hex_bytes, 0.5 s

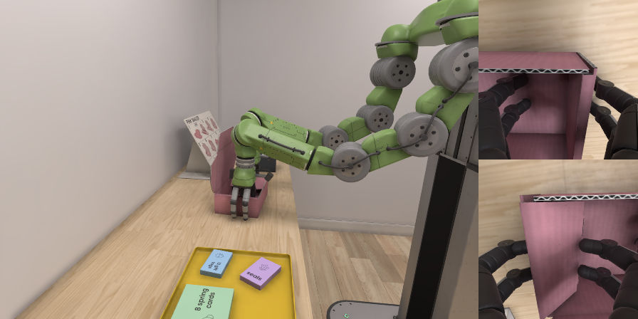R 41 384 1027, -5 100 -2, -23 -4 -97, 48, tips 19 -32 131, 18 31 131, -18 32 131, -18 -32 131. L 18 402 853, -2 100 2, -26 2 -97, 75, tips 19 45 147, 18 -46 146, -18 -46 146, -18 45 146. Base. Camera 418, 0 26 96, 100 -1 0

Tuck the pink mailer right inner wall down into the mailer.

79E79082283852E7E9AA48008387F48008008008007DF7F08008287F58028047FF8008008004CA80080080080080280D800800800800800800800800800
